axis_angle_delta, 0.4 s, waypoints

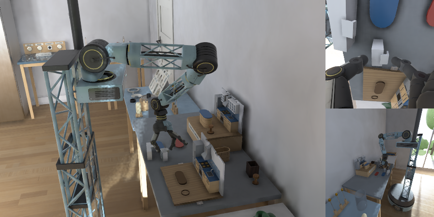R 367 182 74, 6 -17 -98, 96 27 1, 55, tips 0 -40 175, 30 124 157, 0 38 178, -30 125 157. Base. Camera 301 -1463 1046, 4 92 -40, 100 -5 -3

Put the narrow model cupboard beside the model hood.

position: 0.0 0.0 -1.2; rotation: 0.88 -0.10 -0.47 0.1; gripper: 5.4; thumb: 0.0 0.1 0.0; index: 0.0 -0.1 0.1; middle: 0.0 -0.1 0.0; ring: 0.0 0.0 0.1
base: 0.0 0.0 0.0
